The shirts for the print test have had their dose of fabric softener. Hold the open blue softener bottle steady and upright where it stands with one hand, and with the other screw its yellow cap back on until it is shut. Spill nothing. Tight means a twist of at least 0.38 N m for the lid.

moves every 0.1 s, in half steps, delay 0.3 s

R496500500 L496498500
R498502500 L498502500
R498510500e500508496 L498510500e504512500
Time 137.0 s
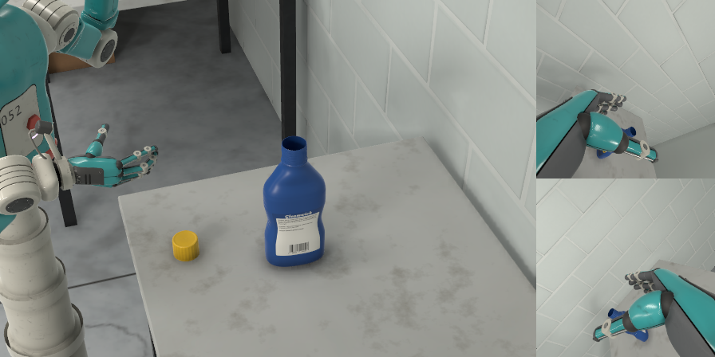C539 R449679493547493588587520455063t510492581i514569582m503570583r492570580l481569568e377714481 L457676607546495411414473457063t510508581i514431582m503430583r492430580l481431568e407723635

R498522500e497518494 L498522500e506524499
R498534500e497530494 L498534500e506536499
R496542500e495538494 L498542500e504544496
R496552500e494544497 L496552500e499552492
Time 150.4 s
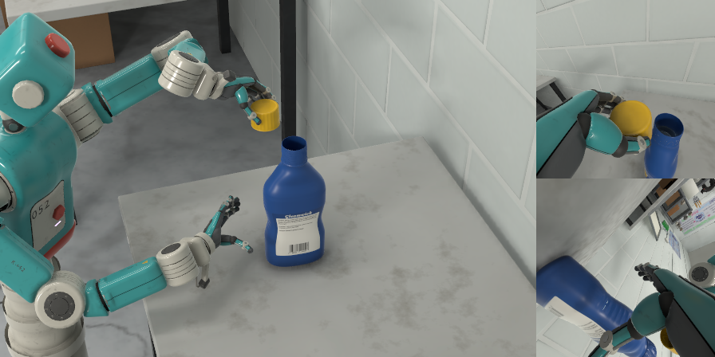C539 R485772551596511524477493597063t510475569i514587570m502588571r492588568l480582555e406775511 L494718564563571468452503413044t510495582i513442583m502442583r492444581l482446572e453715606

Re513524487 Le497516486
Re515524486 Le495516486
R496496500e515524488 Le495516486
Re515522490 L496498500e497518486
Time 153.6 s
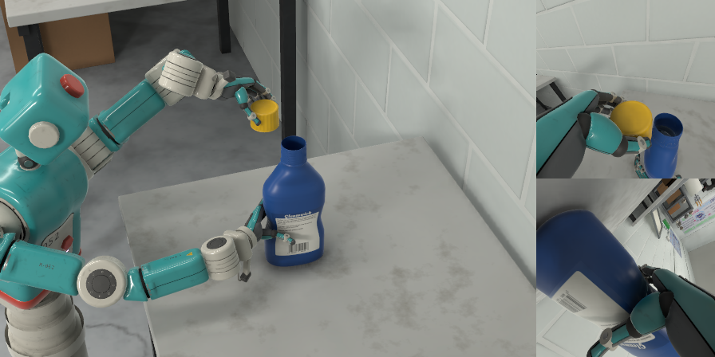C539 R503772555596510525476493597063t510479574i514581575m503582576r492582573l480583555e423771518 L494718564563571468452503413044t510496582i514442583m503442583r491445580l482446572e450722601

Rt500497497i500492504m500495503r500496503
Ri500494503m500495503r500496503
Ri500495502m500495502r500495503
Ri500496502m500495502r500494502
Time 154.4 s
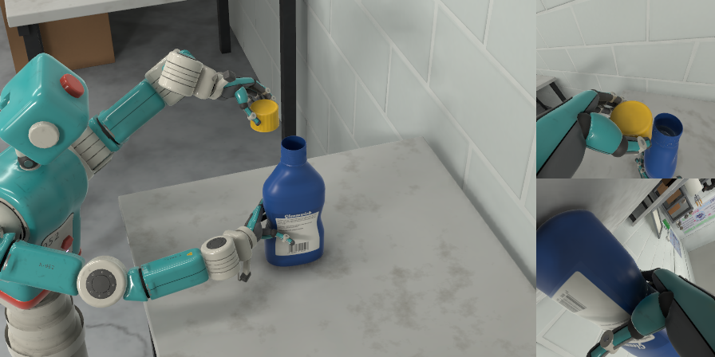C539 R503772555596510525476493597063t510477572i514570582m503568583r492569580l480583555e423771518 L494718564563571468452503413044t510496582i514442583m503442583r492445580l482446572e450722601

Rm500495500r500499500
Rm500495500
Rt500508505i500492502m500497500r500497501
Rt501523511i500482504m500492500r500495501
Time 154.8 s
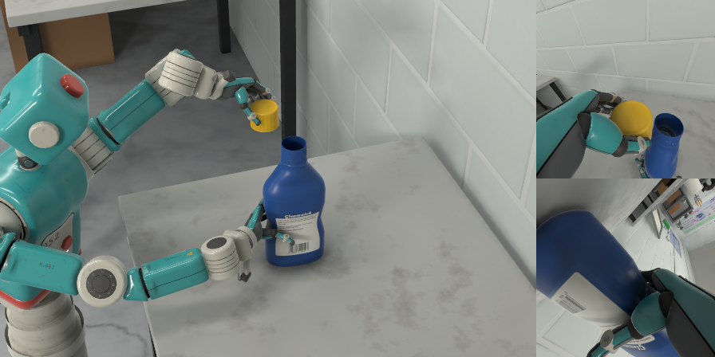C539 R503772555596510525476493597063t510477571i514571582m503563583r492565580l480583555e423771518 L494718564563571468452503413044t510496582i514442583m503442583r492445580l482446572e450722601

Rt503542510i499472502m500486499r500492501l500499501
Rt505547502i499472499m500486498r500492500
Rt505543497i499473496m500482495r500493500
Rt505546491i500470491m500479494r500492499
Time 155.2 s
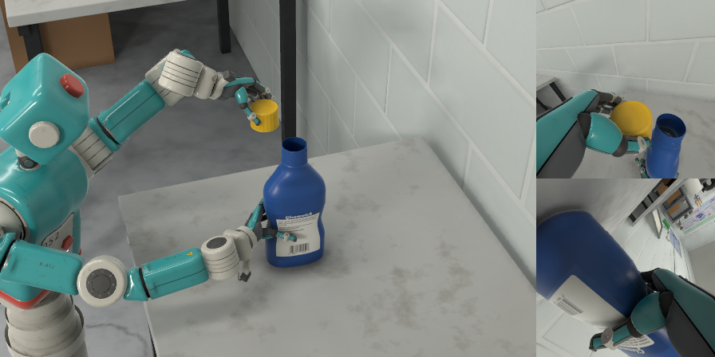C539 R503772555596510525476493597056t510493581i514560585m503558583r492561581l480582555e423771518 L493718564563571468452503413044t510496582i514442583m503442583r492445580l482446572e450722601

Rt504546490i500470491
Rr501491499
hold
R492498501e500494496
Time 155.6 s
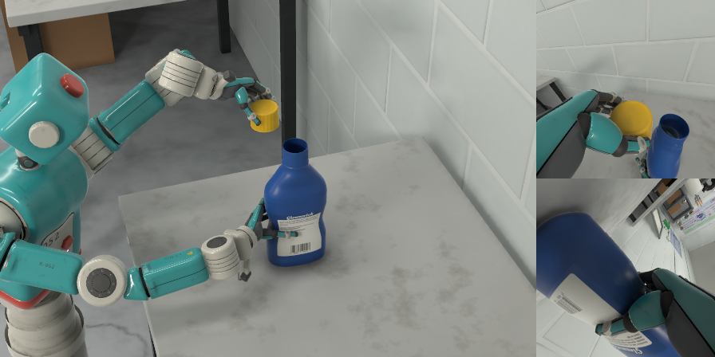C539 R503772555596510525476493597051t510497582i513558584m502558583r491560580l480581556e423770518 L494718564563571468452503413044t510496582i514442583m503442583r492445580l482446572e450722601

Re502494496
Lt501480498i500509500
R492500499
hold
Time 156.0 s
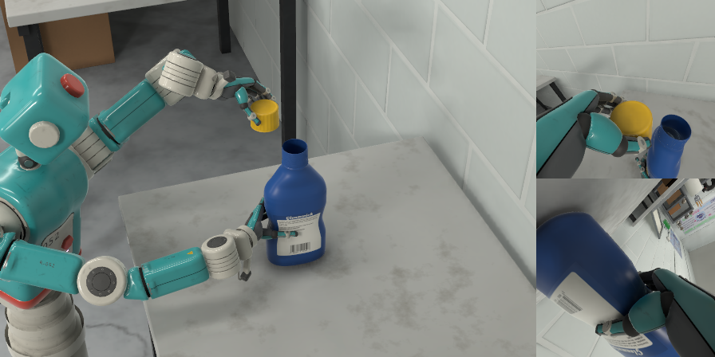C539 R503772556596510525476493597051t510497582i512558583m501558583r492559580l480581556e423770517 L494718564563571468452503413044t510496582i514442583m503442583r492445580l482446572e450722601

hold
Rt503544491r500491500e500494498
hold
hold
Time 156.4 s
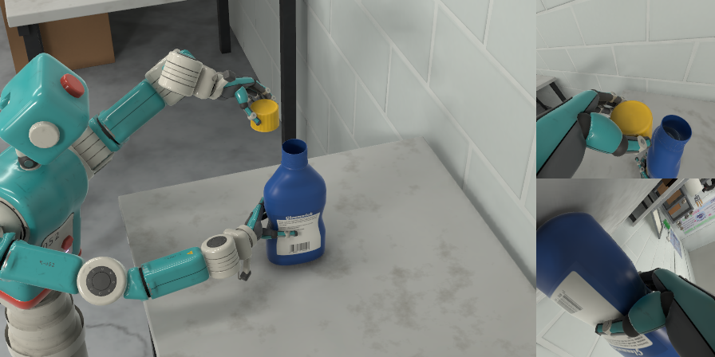C539 R503772556596510525476493597051t510497582i511558583m501558583r492559580l480581556e423770517 L494718564563571468452503413044t510496582i514442583m503442583r492445580l482446572e450722601

hold
R492502501t502544491
hold
Re502494498
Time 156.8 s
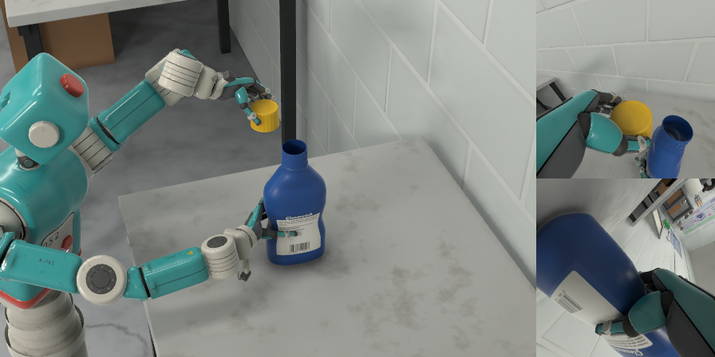C539 R503772556596510525476493597051t510497582i511558583m501557583r491559580l480581556e423769516 L494718564563571468452503413044t510496582i514442583m503442583r492445580l482446572e450722601

hold
Rt502543491
hold
hold
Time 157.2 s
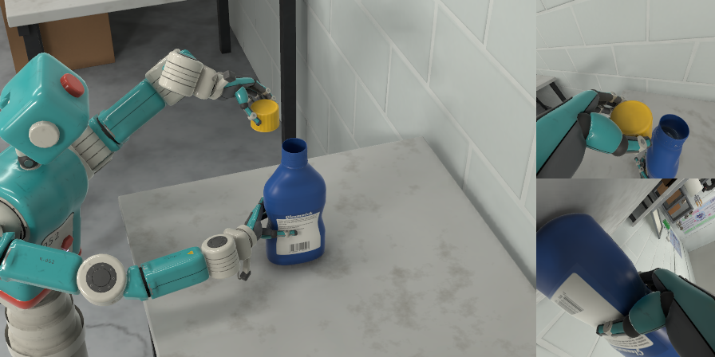C539 R503772556596510525476493597051t509497582i511558583m501558583r491559580l480581556e423768516 L494718564563571468452503413044t510496582i514442583m503442583r492445580l482446572e450722601

R494500499500502500500 L503500494502494500500
R494500499498502500500 L509502489502488500500
R492500501496500500500 L516504480502480500500e500490462
R492500503494500501500 L526504475502474500500e497486446
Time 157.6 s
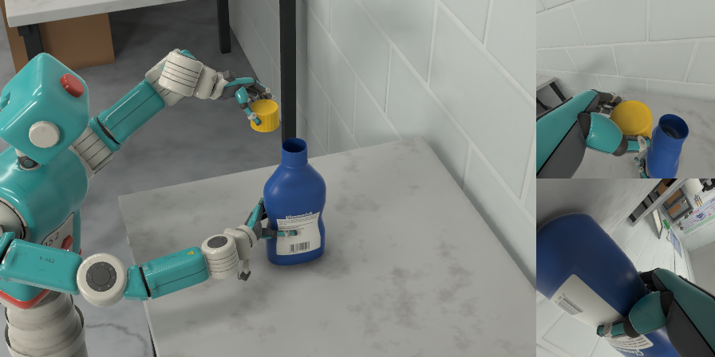C539 R503773556596510524476493597051t508497582i511558583m501557583r491559581l480581556e423768516 L494718564563571469453503412044t510496582i514442583m503442583r492445580l482446572e450722600

L534500475502470500500e495488426
R494500501496500500500e502490502 L538496476500468498500e495498412
L532500481500472498500e496506416
L523508490500480498500
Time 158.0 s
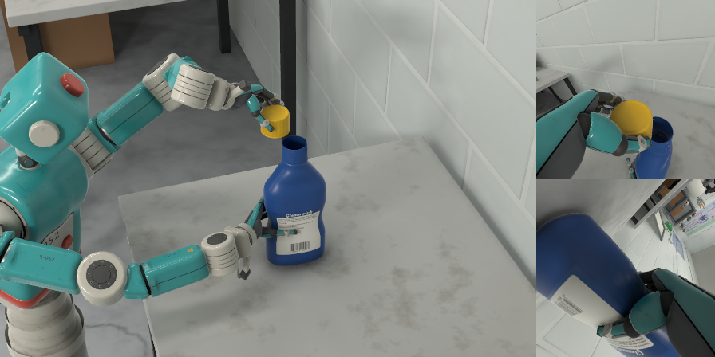C539 R503773557596512524476496597051t508497581i511558583m501557583r491559581l480581556e423768515 L500719560567572482469504405044t510496582i514442583m503442583r492445580l482446572e449719589

L512512497500488500500
L502512500500496500500
hold
Rt504544492m502481495r500492500
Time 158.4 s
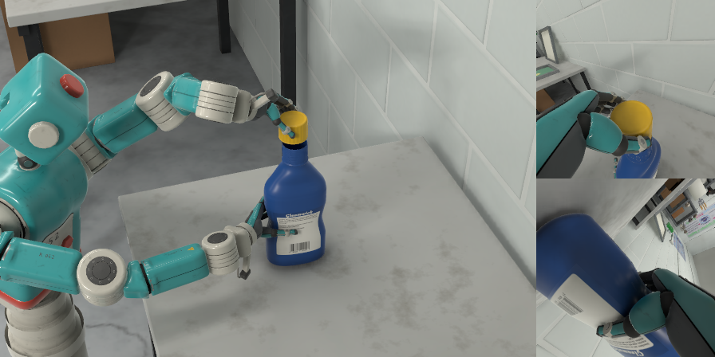C539 R503773557596512524476497597051t508496581i511557583m501557583r491559581l480581556e424766515 L506720557570571492484505401044t510496582i514442583m503442583r492445580l482446572e449721577

L494500501
hold
hold
R492500499 L494502497
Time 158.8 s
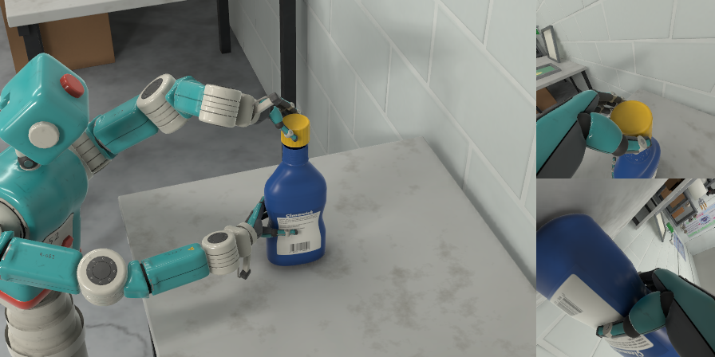C539 R503773557596512524476497597051t509496582i511557583m501557583r490559581l480581556e424766516 L506721557570571492485505401044t510496582i514442583m503442583r492445580l482446572e449721578

L495504494
L495506494
L494508497
L494510501t499481497i500510499m499506499r501503500
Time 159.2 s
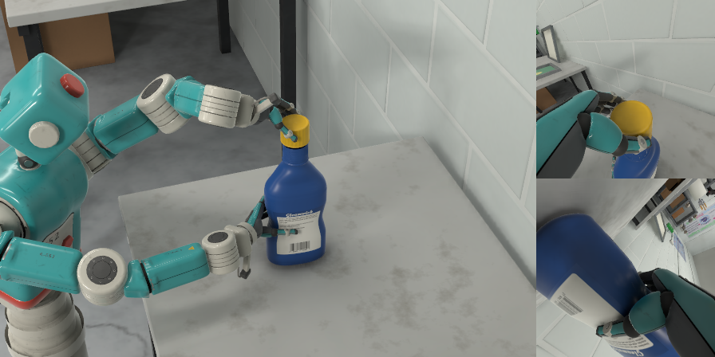C539 R503773557596512524476498597051t509496582i511557583m501557583r490559581l480581556e424766515 L506721556570571492485505401044t510496582i514442583m503442583r492445580l482446572e449721577

L496512500
R494498499 L496500500
hold
hold
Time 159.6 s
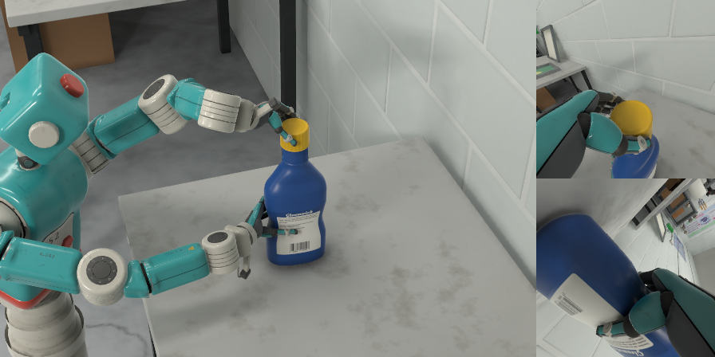C539 R503773557596512524476498597051t509496582i511557583m501557583r490559581l480581556e424766515 L506723556570571492485505401044t510496582i514442583m502442583r492445580l482446572e450722578

hold
hold
hold
Lt501481498m501506499r500503500
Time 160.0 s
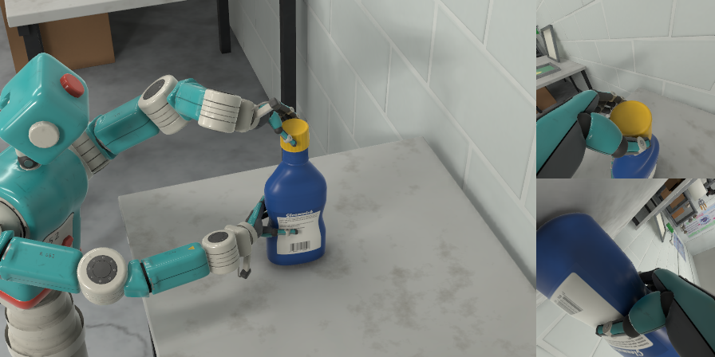C539 R503773557596512524476498597051t509496582i511557583m501557583r490559581l480581556e424766516 L506723556570571492484505401044t509496582i514442583m502442583r492445580l482446572e449722578

L496498502
hold
L496500502
L496504502
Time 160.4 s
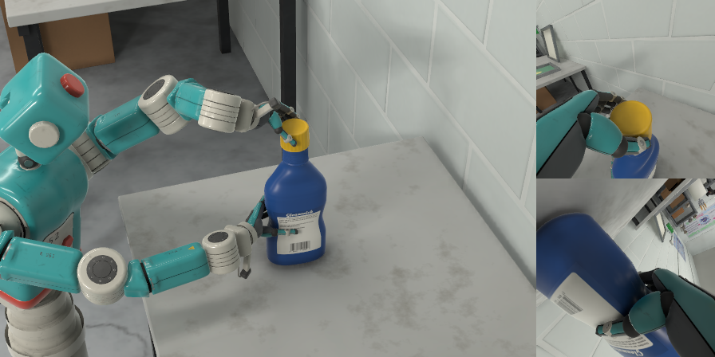C539 R503773557596512524476498597051t509496582i511557583m501557583r490559581l480581556e424766516 L506723556570571492484505401044t510496582i514442583m503442583r492445580l482446572e449722578

L496508502
L496510500
L496510500
L496512500
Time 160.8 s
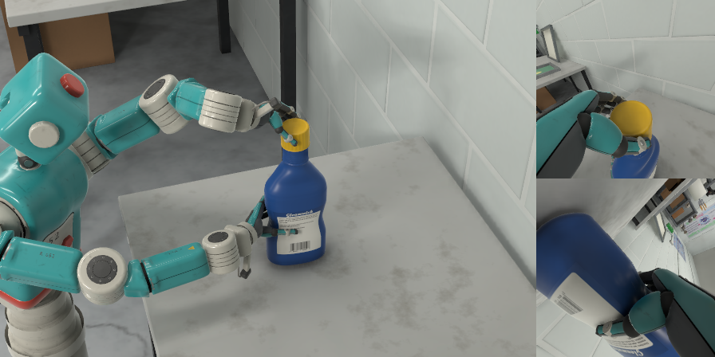C539 R503773557596512524476498597051t509496582i511557583m501557583r490559581l480581556e424766516 L506723557570571492485505401044t510496582i514443583m503442583r492445580l482446572e450722579

L496512500
L496512500t502480498i499509500
L494510501
L494510501
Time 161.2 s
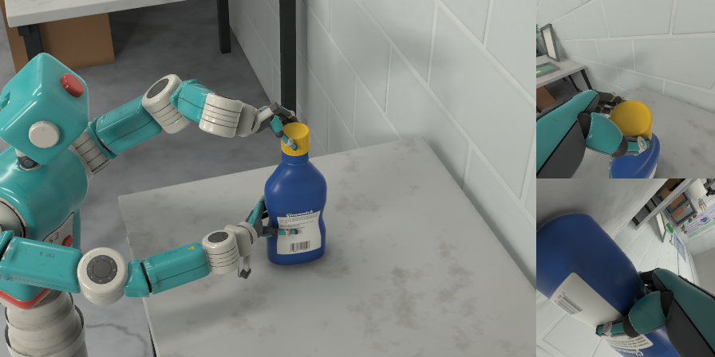C539 R503773557596512524476498597051t509496582i511557583m501557583r490559581l480581556e424766516 L507726557570571492484505401044t510496582i514443583m503442583r492445580l482446572e451723580

L496512500
L496512500
L496510498t499481497i500511499m500506499
Ri502471493r500493500 L496510498
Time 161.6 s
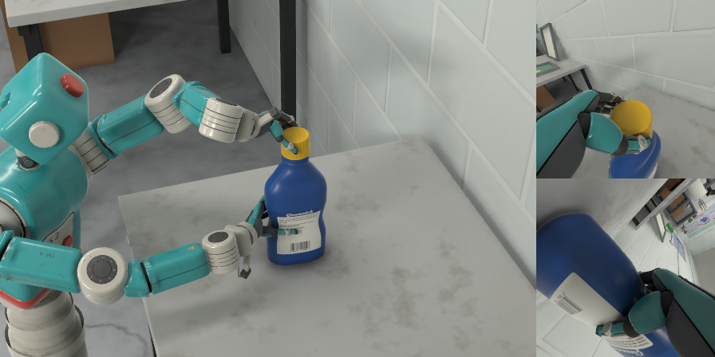C539 R503773557596512524476498597051t509496582i511557583m501557583r490559581l480581556e424766516 L506728557570571492485505401044t511496582i513442583m503442582r492445580l482446572e452724582

L496508500
R494498499 L496500500
hold
Lt498480498i500509500
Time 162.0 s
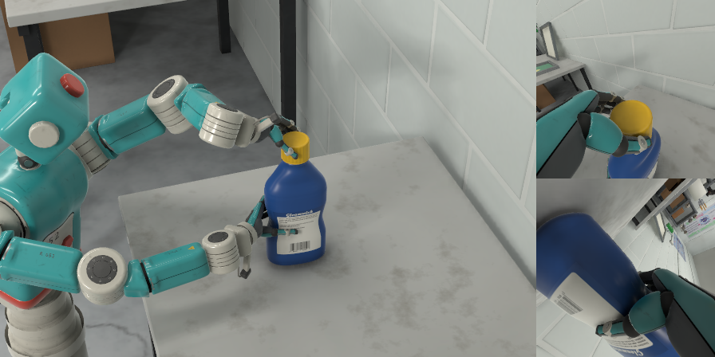C539 R503772557596512524476498597051t510496582i513558583m502557583r490559581l480581556e424766516 L506730557570571492485505401044t512496582i514442583m503442582r492445580l482446572e453725582

hold
hold
hold
L496500500500502500500
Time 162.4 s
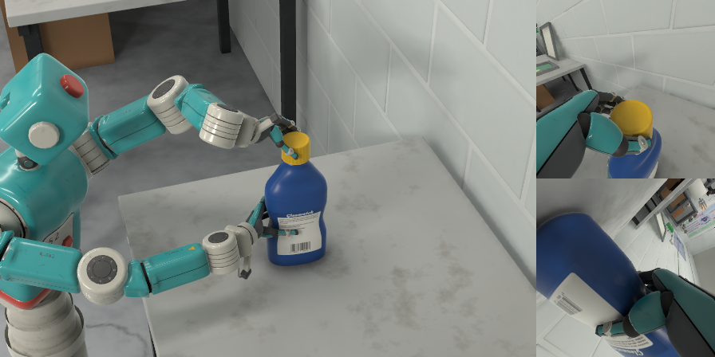C539 R503772556596512524476497597051t510496582i513557583m502557583r490559581l480581556e424766516 L506730556570571492484505401044t511496582i514442583m503442582r492445580l482446572e453725582

L496500502500514500500
L496500504500532500500t497481497i499510500
L497500506500552500500
L497500506500568500500
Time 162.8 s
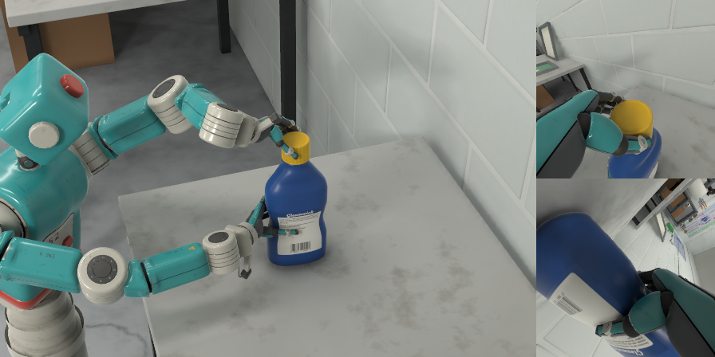C539 R503772557596512524476497597051t510496582i513557583m502557583r490559581l480581556e424766516 L507730556570571489480505402044t512496582i514442583m503442582r492445580l482446572e453725584

L498502504500574500500
L498502504500576500500
L498502504500576500500e494526563
L500502502500576500500
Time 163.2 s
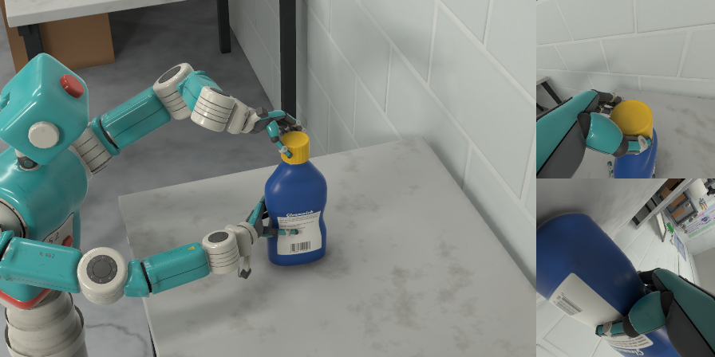C539 R503772557596512524477498597051t509496582i513557583m502557583r490559581l480581556e424766516 L506730557558571460440504420044t512496582i514442583m503442582r492445580l482446572e454728600

L500502502500576500500t495481498
L502502502500578500500
L502502502500578502500
L502502500500576502500
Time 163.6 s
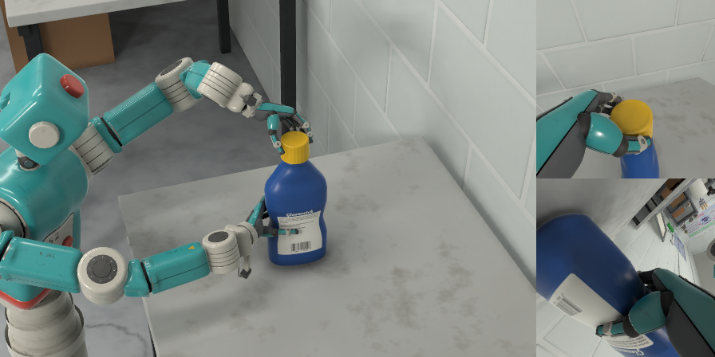C539 R503772557596512524477498597051t509496582i513557583m502557583r490559581l480581556e424766516 L506730557529571436407505463044t511496582i514442583m503442582r492445580l482446572e453733611

L504502500500576500500
L504502500500574500500
L500502498498562500500
L498502496498546500500
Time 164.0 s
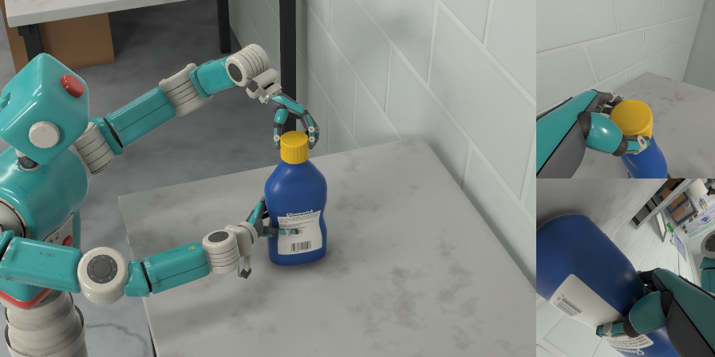C539 R503772557596512524477498597051t509496582i513557583m502557583r490559581l480581556e424766516 L506730557491571431402504517044t510496582i514442583m503442582r492445580l482446572e455736610

L494504499500526500500
L492504499
Rt505544491m501481495r500493500
hold
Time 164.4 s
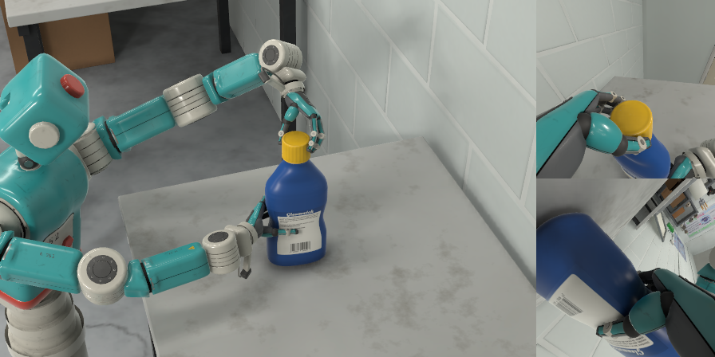C539 R503772556596512524476498597051t509496582i513557583m502557583r490559581l480581556e424766516 L507730557468571437413504549044t510496582i514442583m503442582r492445580l482446572e457733596

L494502499500500500500
hold
hold
hold
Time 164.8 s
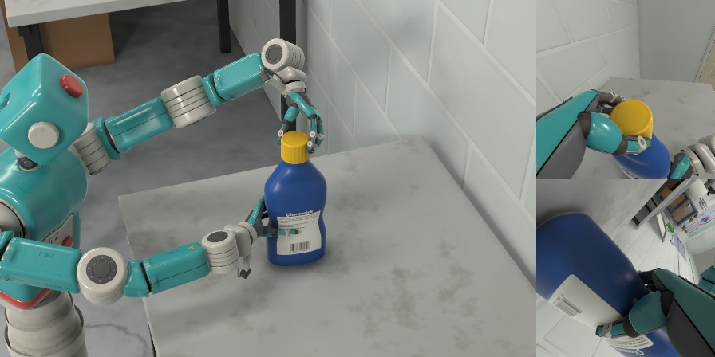C539 R503772557596512524477498597051t509496581i513557583m502557583r491559581l480581556e424766516 L507730557467571437414505550044t510496582i514442583m503442582r492445580l482446572e457732595

L494502501500498500500t498484498i500508500m500505500
L494502501500496500500t499493500i500504500m500502500r500501500
L494502501500490500500t500501500i500499500m500499500r500499500l500499500
L494502501500480500500t500503500i500497500m500497500r500497500l500497500
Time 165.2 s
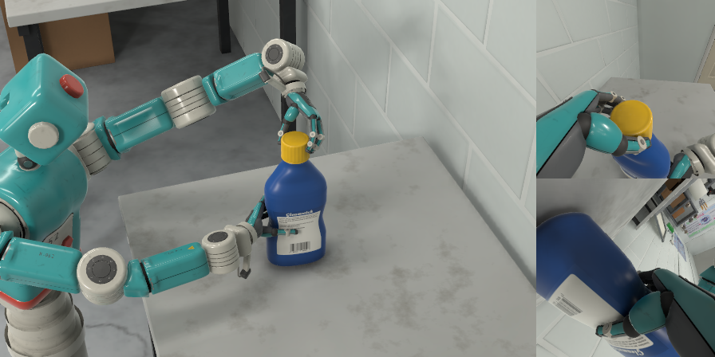C539 R503772557596512524476498597051t509496581i513557583m502557583r491559581l480581556e424766516 L507730557468571437413505550044t510496582i514442583m503442582r492445580l482446572e457732596

L494502501502464500500t499504500i500495500m500495500r500495500
L492500501502450502500t499507500i500493500m500493500r500490500l500490497
L490498501500438502500t500505500i500495500l500491497
L490498501498432500500l500493497
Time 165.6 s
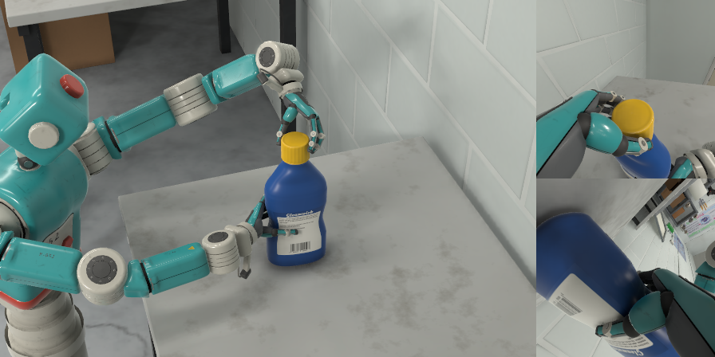C539 R503772556596512524476498597051t510496582i513557583m502557583r491559581l480581556e424766516 L507730557477571434407504536051t510499582i514439583m503439582r492442580l481443572e456736604

L490498497498428500500
L489498495500426500500
L489498495500426500500
L491496495500426498500l500501501e501470468
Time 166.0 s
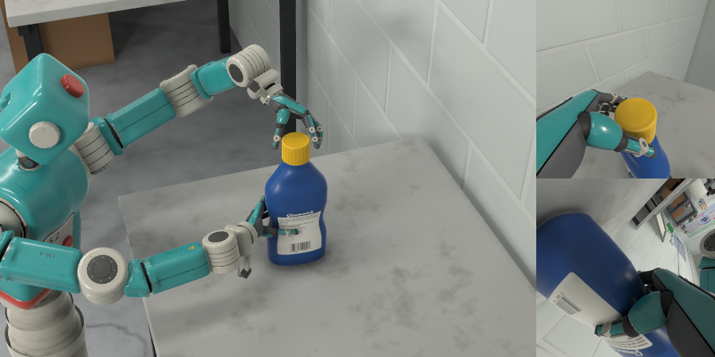C539 R503772557596512524476498597051t510496582i513557583m502557583r491559581l480581556e424766516 L507730558510571430401503489061t510504582i514433583m503433582r492434580l481434569e453736613

L493496495500426498500
L493498495498426498500l500499500
L493500495498426500500
L493498495500428500500
